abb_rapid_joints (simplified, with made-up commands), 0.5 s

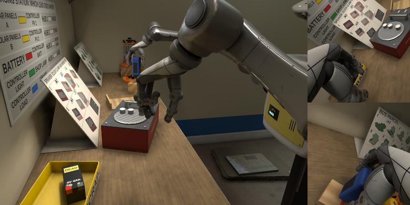R joints 59 95 -52 84 83 -62 32, 634 -683 1002, 1 2 -100, 92 -38 0, 70, tips 12 8 134, 25 94 136, 7 94 135, -11 94 132. L joints 73 69 -37 127 87 -82 39, 568 179 1060, 0 0 -100, -81 59 1, 33, tips 15 -26 134, 26 -76 135, 7 -76 135, -11 -44 71. Torso joints 578. Base. Camera 614 645 1271, -7 -93 -36, -100 6 2
T_ROB_R: MoveAbsJ [59.0,95.0,-51.7,84.0,82.7,-62.3,32.0], v10, fine, tool0;
T_ROB_R: g_MoveTo 70.3;
T_ROB_R: Set_thumb [11.5,7.6,133.8];
T_ROB_R: Set_index [24.5,93.9,135.5];
T_ROB_R: Set_middle [6.7,94.3,135.3];
T_ROB_R: Set_ring [-11.3,94.0,131.6];
T_ROB_L: MoveAbsJ [72.5,69.1,-37.4,127.1,86.9,-81.8,38.9], v10, fine, tool0;
T_ROB_L: g_MoveTo 33.4;
T_ROB_L: Set_thumb [14.6,-26.1,133.8];
T_ROB_L: Set_index [26.0,-75.8,135.4];
T_ROB_L: Set_middle [7.3,-75.7,134.8];
T_ROB_L: Set_ring [-10.7,-43.5,71.2];
Set_torso [577.7];
Set_base [0.0,0.0,0.0];

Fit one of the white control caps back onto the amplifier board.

T_ROB_R: MoveAbsJ [68.0,92.7,-48.3,77.9,82.7,-73.9,27.2], v200, fine, tool0;
T_ROB_R: Set_thumb [11.7,7.4,133.8];
T_ROB_R: Set_index [24.6,94.6,135.5];
T_ROB_R: Set_middle [6.8,94.2,135.4];
T_ROB_R: Set_ring [-11.2,93.9,131.5];
T_ROB_L: MoveAbsJ [77.2,53.5,-45.2,119.7,78.9,-81.4,38.2], v300, fine, tool0;
T_ROB_L: g_MoveTo 33.6;
T_ROB_L: Set_thumb [14.7,-25.9,133.8];
T_ROB_L: Set_index [26.0,-75.4,135.4];
T_ROB_L: Set_middle [7.3,-75.3,134.7];
T_ROB_L: Set_ring [-10.7,-43.4,70.5];
